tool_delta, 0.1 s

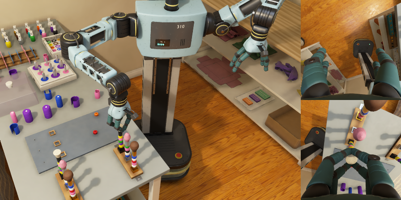R -89 903 820, 0 100 1, -64 0 -77, 0, tips 19 -5 131, 19 6 131, -19 8 130, -19 -4 130. L 427 714 995, 0 100 0, -100 0 -10, 112, tips 19 66 131, 19 -66 131, -19 -66 131, -19 66 131. Base. Camera 1076, 2 68 74, 100 -4 0

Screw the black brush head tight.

R500500500500500563500t500509496i500486493m500488494r500513494 L500500500 B500500500
